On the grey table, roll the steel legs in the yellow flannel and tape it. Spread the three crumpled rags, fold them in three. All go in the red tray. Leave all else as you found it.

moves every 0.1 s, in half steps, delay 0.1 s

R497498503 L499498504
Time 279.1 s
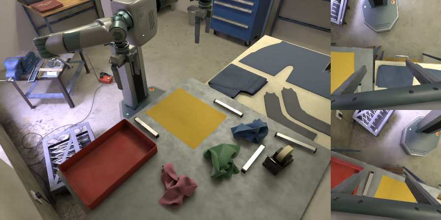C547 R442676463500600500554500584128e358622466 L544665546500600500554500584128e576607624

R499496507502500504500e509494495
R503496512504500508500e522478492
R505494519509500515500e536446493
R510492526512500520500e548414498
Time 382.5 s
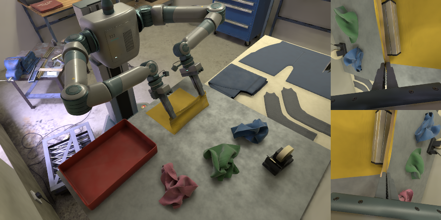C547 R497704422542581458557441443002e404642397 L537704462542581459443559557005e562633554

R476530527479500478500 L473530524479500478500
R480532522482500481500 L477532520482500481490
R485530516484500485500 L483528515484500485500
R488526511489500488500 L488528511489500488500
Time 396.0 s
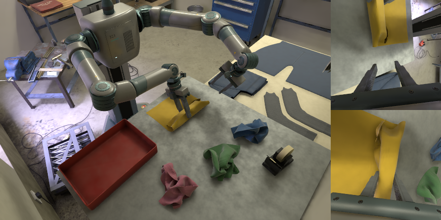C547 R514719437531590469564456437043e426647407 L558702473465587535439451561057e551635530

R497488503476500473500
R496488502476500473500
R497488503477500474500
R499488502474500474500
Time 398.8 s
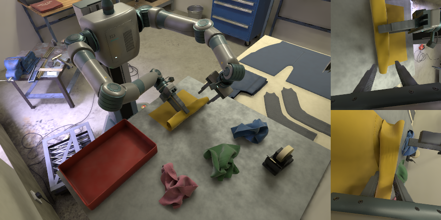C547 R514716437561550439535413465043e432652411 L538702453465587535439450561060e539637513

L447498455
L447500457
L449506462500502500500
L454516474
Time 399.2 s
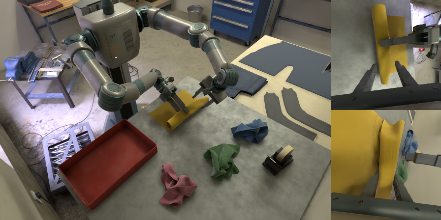C547 R514716437561550439535413465043e432652411 L529702445465587535439450561060e532638506

L459528490
L465542508
L469550519
L474552523
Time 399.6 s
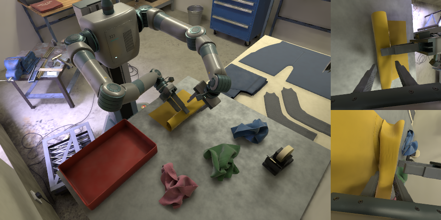C547 R514716437562550439535413465043e432652411 L523708443465587536439450562060e529640503

L477546522
L481536518
L485526516
L491516511
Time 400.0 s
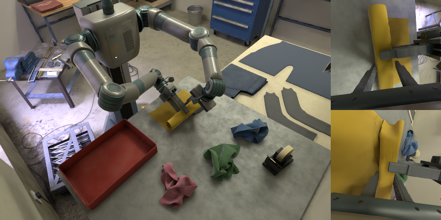C547 R514716437561550439535413465043e432652411 L520715446465587536439450562060e533644507

hold
hold
hold
hold
L497496503500500500491
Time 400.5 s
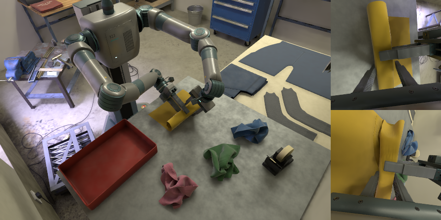C547 R514716437561550439535413465043e432652411 L519717447465587535439450562060e534645508

hold
hold
L497498503500500500497
hold
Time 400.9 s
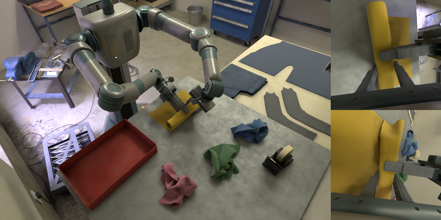C547 R514716437562550439535413465043e432652411 L519717447465587536439450562049e534645508

hold
L497498503500500500492
hold
hold
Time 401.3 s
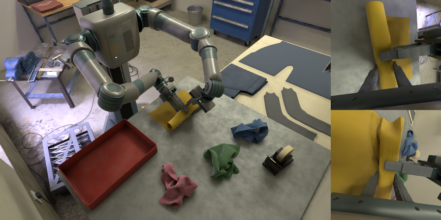C547 R514716437562550439536413465043e432652411 L519717447465587535439450562043e534645508

hold
L497496503500500500490
L497496503500500500490
L497496503500500500490
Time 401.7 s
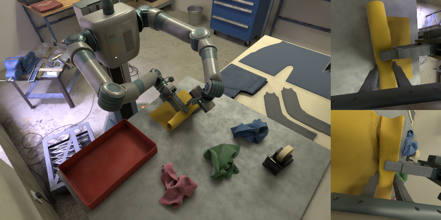C547 R514716437562550439535413465043e432652411 L519717447465587535439450562043e534645508

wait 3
R502498501500502500510
R503496500500502500513
hold
hold
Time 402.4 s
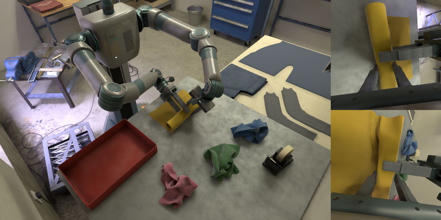C547 R514716437561550438535413465056e432652411 L519717447465587536439450561043e534645508

hold
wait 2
R499498504
hold
hold
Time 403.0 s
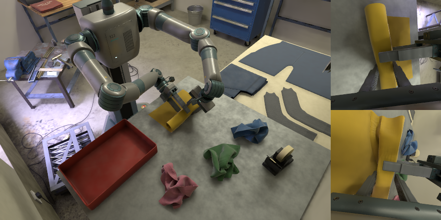C547 R514716437561550438535413465056e432652411 L519717447465587536439450561043e534645508

hold
R490490510e509476505
R481484518e515458507
R468472531e523444513
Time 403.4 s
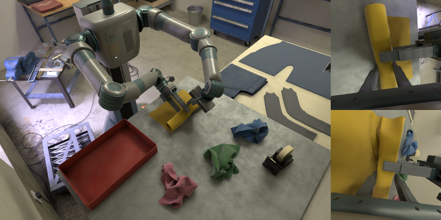C547 R514715438561550439535413465056e433651411 L519717447465587536439450561043e534645508

R458466536502500501500e523436516 Le493502492
R448462523503500505500e503436505
R443464503507500508503
R439468480510502510500
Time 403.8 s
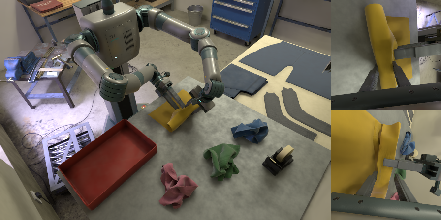C547 R507710443561551439536414464057e436641413 L519717447465587536439450561043e534645508

R439470464511502512500
R441476455514500514500
R443480449515500517500
R444482448515500517500e397456453
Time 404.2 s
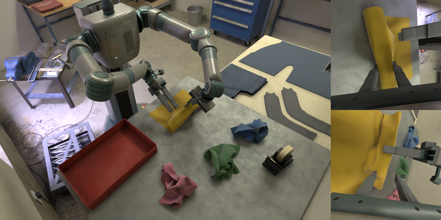C547 R496705436556561444543421457059e421632405 L519717447465587536439450561043e534645508

R444484445515500517500e394456459
R446484446516500515500e394458466
R446486446517500517500
R446484446517500517500
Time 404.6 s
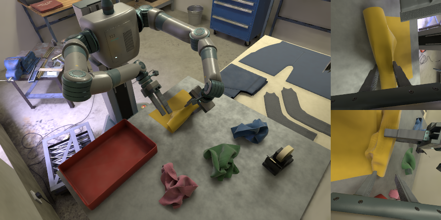C547 R488703427551569449549428451059e408626400 L519717447465587536439450561043e534645508

R447482447515500517500
R449484452514500514500
R455486457513500513500
R465490467511500512500
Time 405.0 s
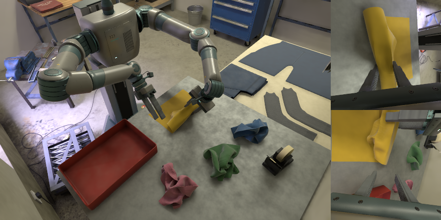C547 R479701419544578456555437445059e390621397 L519717447465587536439450561043e534645508

R475490477508500509500e460484499
R484494487
hold
hold
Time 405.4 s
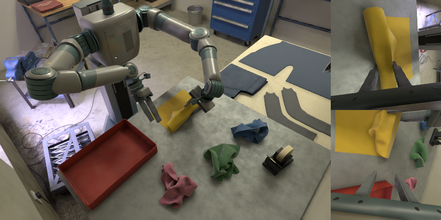C547 R475700414541582460558443442059e381619396 L519717447465587536439450561043e534645508

hold
hold
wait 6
R500498503503500503500 L501496506498500499500
R502498501505500507500 L501496506497498497500
